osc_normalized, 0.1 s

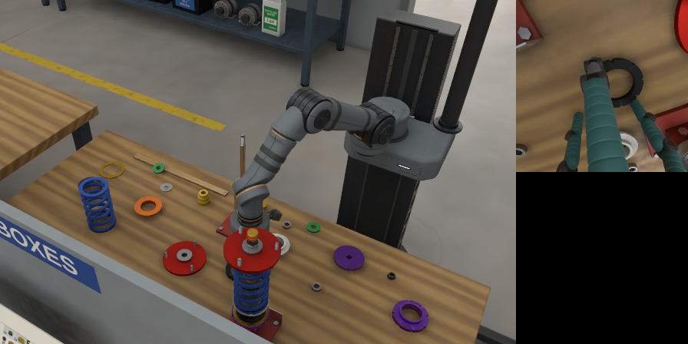R 606 -162 14, 0 0 -100, 36 -93 0, 91. Base. Camera 1413 295 1159, -67 -36 -65, -49 87 2

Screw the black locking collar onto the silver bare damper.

[0.000, 0.000, 0.035, 0.000, 0.000, 0.000, -0.39, 0.000, 0.000, 0.000]
